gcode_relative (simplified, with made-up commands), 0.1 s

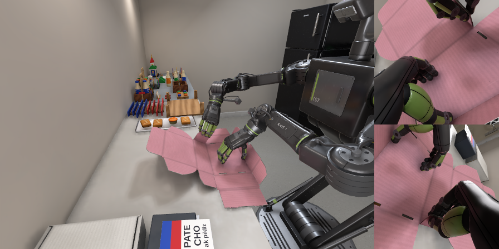R 544 -101 900, 30 -8 -95, 23 97 -1, 0, tips 14 38 124, 21 49 125, 4 53 124, -12 56 122, -29 50 110. L 470 31 857, 1 0 -100, -100 8 -1, 74, tips 15 -3 124, 21 -92 125, 4 -91 125, -12 -92 122, -27 -93 108. Base. Camera 688 616 1312, -6 -90 -44, -99 9 -5

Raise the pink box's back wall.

T1 M100 (thumb) 0.2 2.0 -1.4
T1 M100 (index) 0.1 -0.7 -1.0
T2 G91 G1 X0.0 Y0.0 Z0.0 A0.0 B0.0 C0.0 S70.5
T2 M100 (middle) -0.4 -1.3 -0.7
